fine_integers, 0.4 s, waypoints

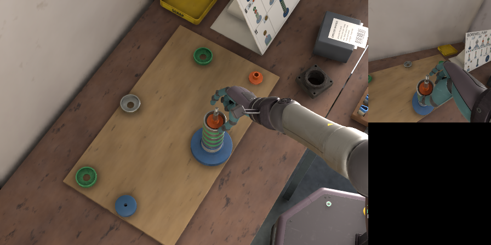R 538 -104 218, 45 20 -87, 42 -91 0, 44, tips 15 7 125, 15 87 126, 7 45 68, -10 41 60, -22 40 55. Camera 515 514 1500, 7 -41 -91, -98 -20 1
53795,-10357,21791,-28693,-6258,-7635,4394,1509,695,12456,1502,8710,12559,682,4470,6787,-988,4075,5977,-2191,4042,5464

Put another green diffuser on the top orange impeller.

55435,-10533,26021,-28422,-6916,-7424,5018,1497,249,12450,1499,9180,12550,663,4350,7385,-973,4134,6401,-2130,3906,5944
